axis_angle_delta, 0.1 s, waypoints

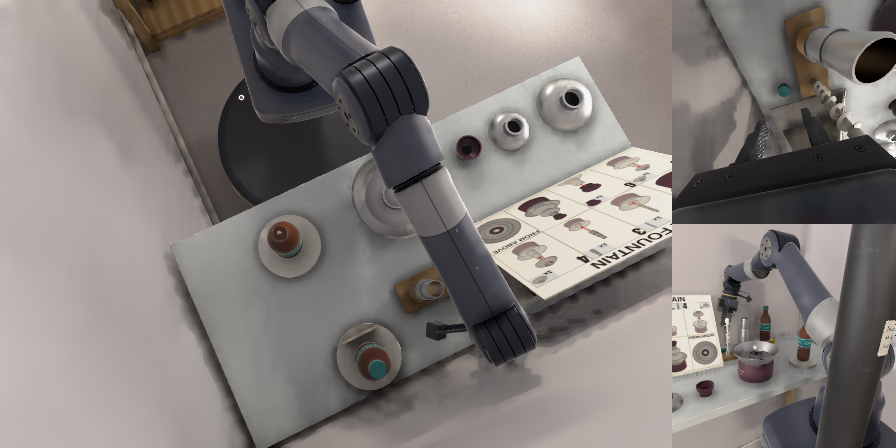R 660 174 994, -4 21 -98, -99 -14 1, 50. Camera 567 -68 1871, -15 5 -99, 30 95 0

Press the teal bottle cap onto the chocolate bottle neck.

position: 0.0 0.1 -1.0; rotation: -0.08 -0.30 -0.95 0.4
